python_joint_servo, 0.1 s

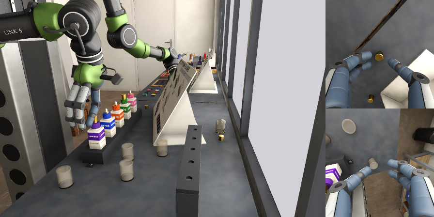R joints -9 -37 133 23 -98 104, 200 -198 182, -12 -30 -95, 1 -95 30, 33, tips 0 -26 145, 12 25 147, -12 25 146. L joints 61 9 69 33 -92 66, 323 548 38, -4 5 -100, 64 -77 -7, 33, tips 0 25 146, 12 -24 146, -12 -25 146. Torso joints 777. Base. Camera 484 -653 377, -18 93 -32, 98 18 -2
right.servo_j([-0.150, -0.646, 2.321, 0.405, -1.705, 1.823])
right.gripper.move(0.033)
right.move_thumb(0.000, -0.026, 0.145)
right.move_index(0.012, 0.025, 0.147)
right.move_middle(-0.012, 0.025, 0.146)
left.servo_j([1.059, 0.157, 1.204, 0.582, -1.606, 1.154])
left.gripper.move(0.033)
left.move_thumb(0.000, 0.025, 0.146)
left.move_index(0.012, -0.024, 0.146)
left.move_middle(-0.012, -0.025, 0.146)
torso.move(0.777)
base.move(0.000, 0.000, 0.000)

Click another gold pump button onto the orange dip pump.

right.gripper.move(0.034)
left.servo_j([1.058, 0.180, 1.113, 0.582, -1.547, 1.117])
left.gripper.move(0.010)
left.move_thumb(0.000, 0.014, 0.146)
left.move_index(0.012, -0.014, 0.146)
left.move_middle(-0.012, -0.014, 0.146)
